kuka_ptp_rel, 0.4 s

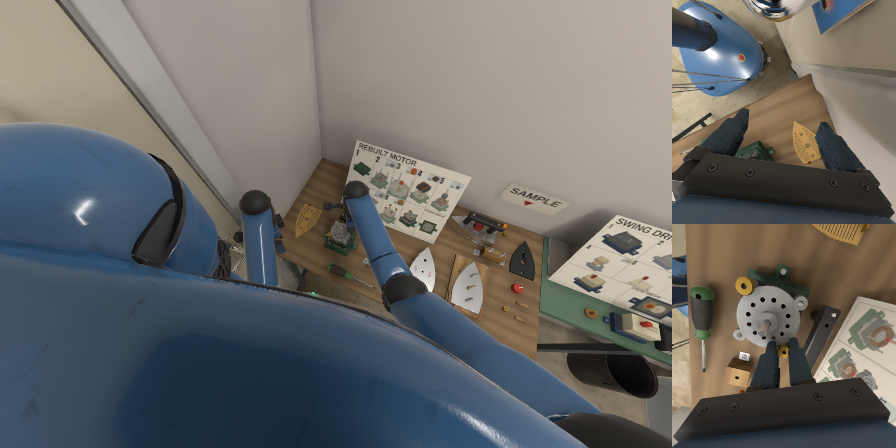R joints -42 30 60 0 -90 104, 474 138 102, 0 0 -100, 88 47 0, 17. L joints 32 -14 125 0 -111 -70, 298 351 157, 1 0 -100, 61 79 0, 94. Torso joints 817. Base. Camera 88 26 903, 41 19 -89, 42 -91 0

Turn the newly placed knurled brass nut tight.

R: PTP_REL {A1 -0.05, A2 0.11, A3 -0.22, A4 -0.08, A5 0.30, A6 16.04}
R: GRIP(7.4)
L: PTP_REL {A1 -0.01, A2 0.04, A3 -0.05, A4 0.00, A5 0.00, A6 0.00}
